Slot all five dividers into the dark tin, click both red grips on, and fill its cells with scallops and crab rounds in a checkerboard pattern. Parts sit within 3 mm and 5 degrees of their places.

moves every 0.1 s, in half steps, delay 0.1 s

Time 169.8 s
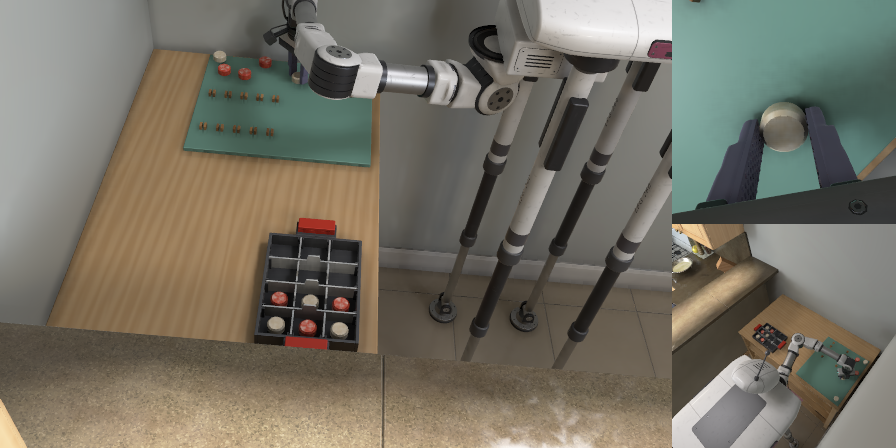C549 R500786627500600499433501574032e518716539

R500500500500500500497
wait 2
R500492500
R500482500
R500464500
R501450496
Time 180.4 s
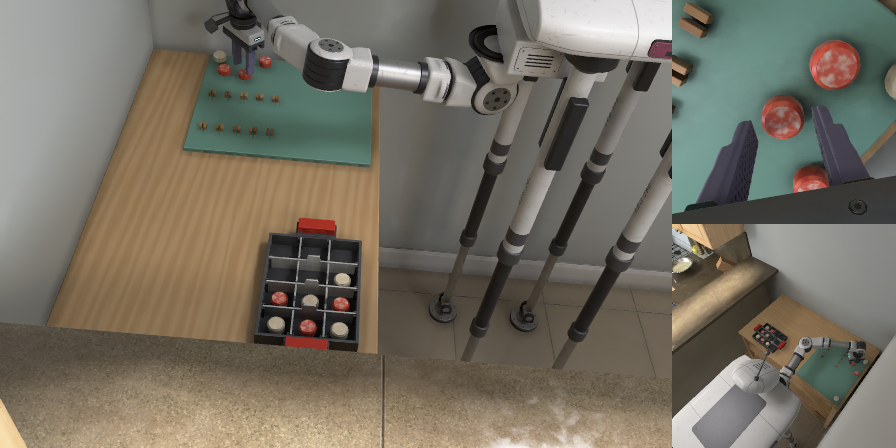C549 R465781627500600499433501574042e515722551

R504512499
R502512501
R502510501
R500510500
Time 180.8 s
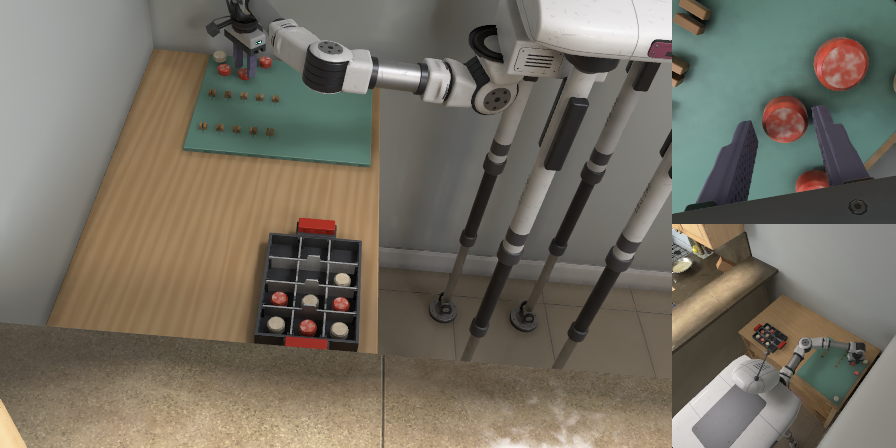C549 R466783627500600499433501574042e515722551

R500510500
R500512500
R500510500
R500506500
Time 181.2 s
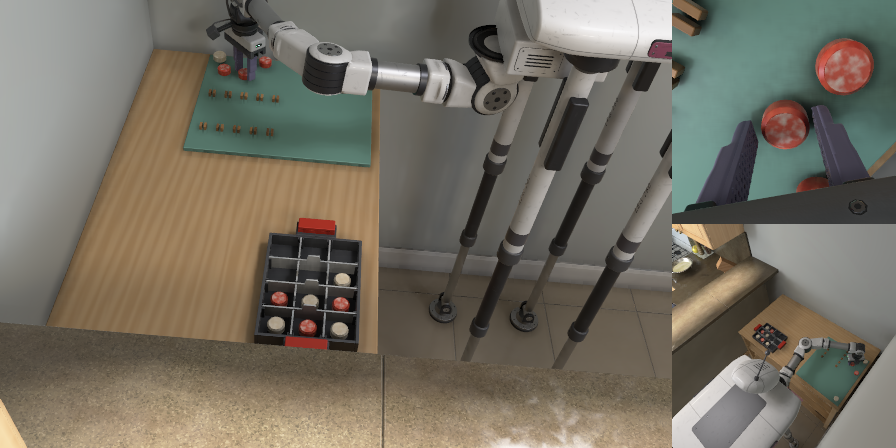C549 R466786627500600499433501574042e515723551

R500502500
R500500500500500500497
hold
R500500500
hold
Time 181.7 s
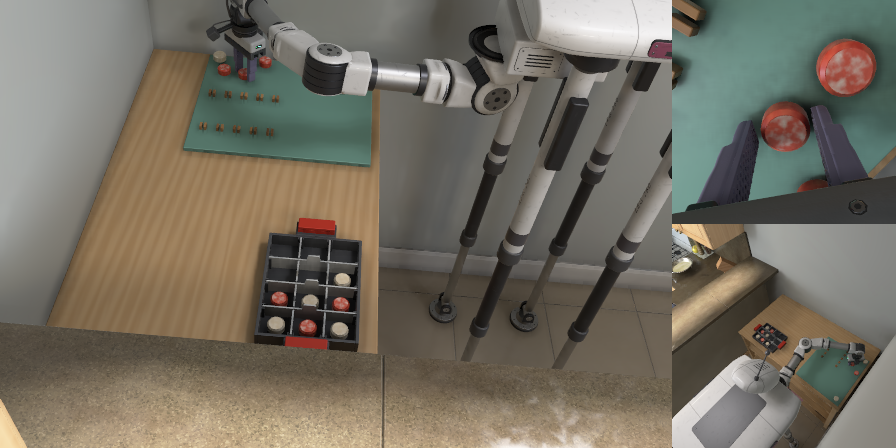C549 R466786627500600499433501574039e515724551

R500500500500500500497
hold
R500500500500500500497
hold
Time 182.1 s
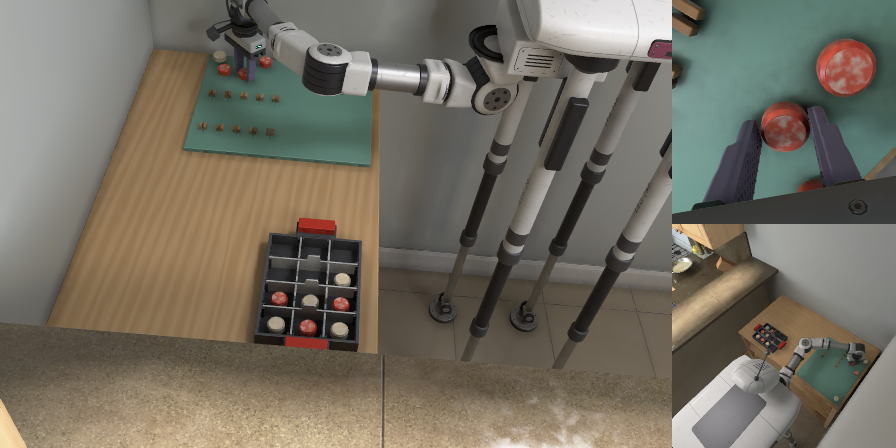C549 R466786627500600499433501574034e515724551

R500500500500500500497
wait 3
R500492500
R500480500
R500460500
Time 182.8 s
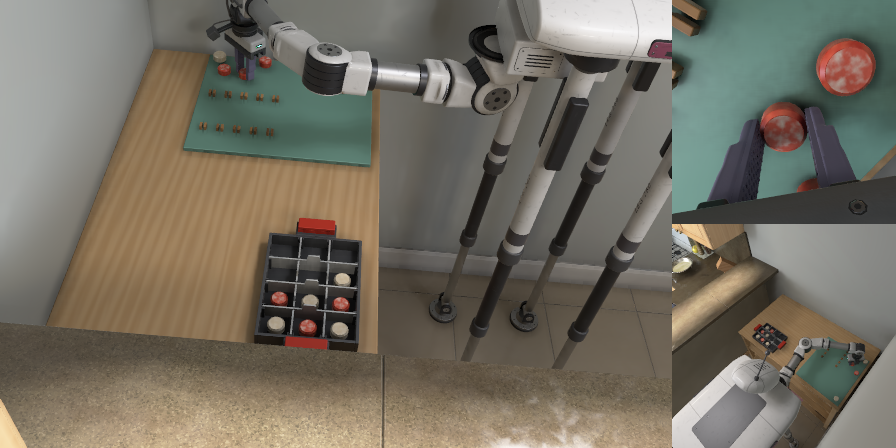C549 R466785627500600499433501574032e515723551

R501446496
R505442483
R511448466
R519464439e513488437
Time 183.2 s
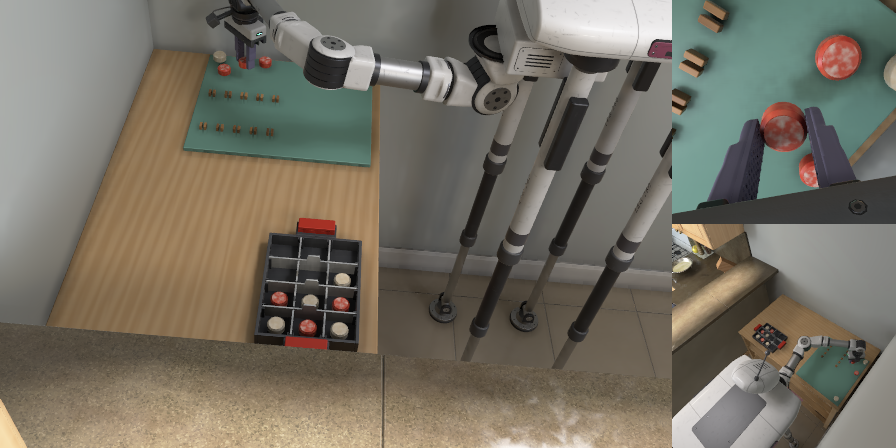C549 R466775625500600499433501574032e516719550

R524480415e520494414
R530494396
R532498389
R533500387501498498500
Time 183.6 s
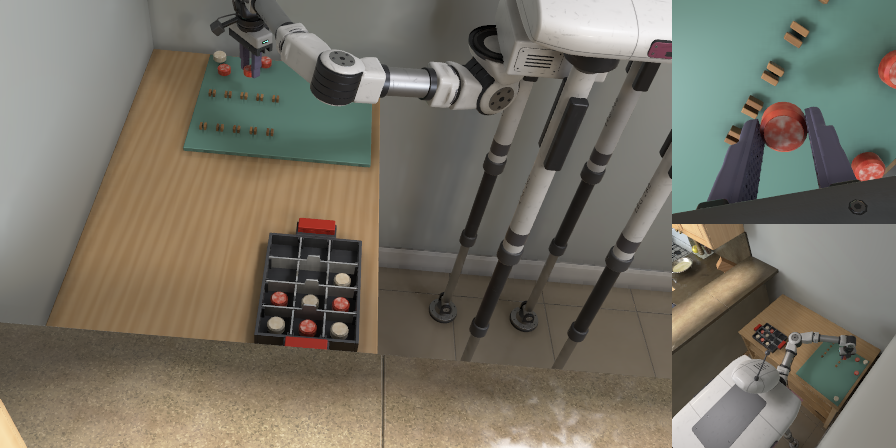C549 R471771608500600499433500574032e519716534

R533500387
R533500387
R535500387
R535500387
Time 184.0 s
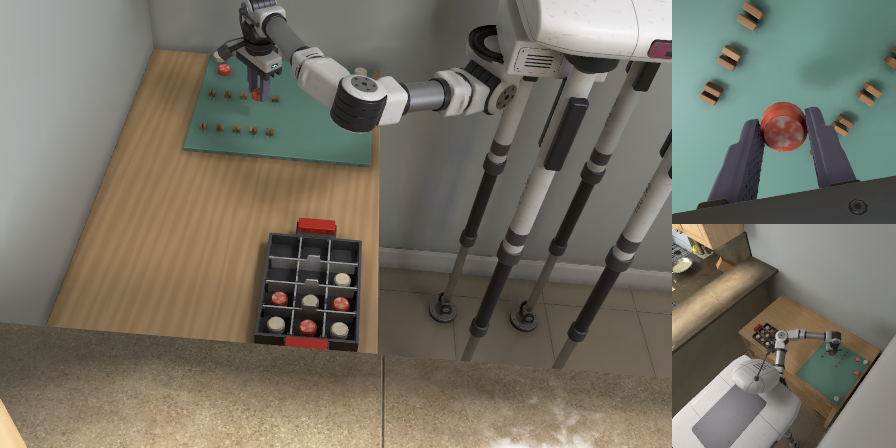C549 R478771585500600500432500573032e530715513

R533500387
R533500387
R533500387e577512428
R532498389
